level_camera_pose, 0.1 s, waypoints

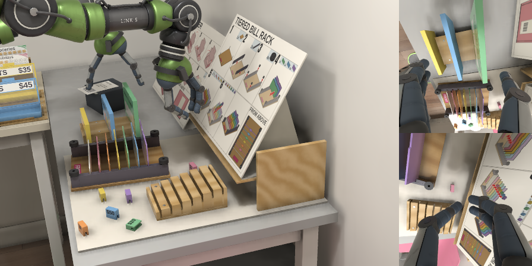R -51 513 1286, 26 94 21, 74 -33 58, 11, tips 0 -15 146, 12 14 147, -12 14 147. L -271 525 1559, 0 100 0, 100 0 1, 126, tips 0 75 145, 12 -74 146, -12 -74 147. Base. Camera 691, -2 41 91, 100 5 0
R487628571526594521574467558011t500500500i500500500m500500500 L432631640500600500600500501126t500500500i500500500m500500500 B500500500

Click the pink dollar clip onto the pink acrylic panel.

R487632571526594521574467558012 L432631640500600500600500500126
